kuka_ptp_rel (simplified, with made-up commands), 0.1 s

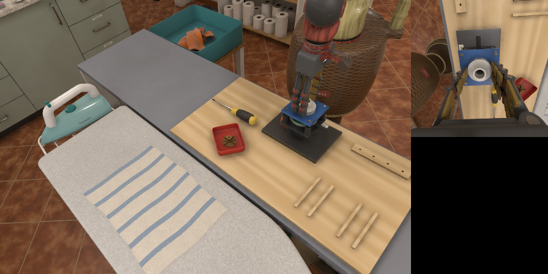R joints 3 1 32 100 0 47 108, 526 -26 151, -1 0 -100, 93 -36 0, 56. Torso joints 243. Camera 1192 33 747, -56 -35 -75, -41 90 -12

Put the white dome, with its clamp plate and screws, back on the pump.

PTP_REL {A1 0.01, A2 0.11, A3 0.07, A4 -0.02, A5 0.00, A6 -0.15, A7 -0.01}
GRIP(50.0)
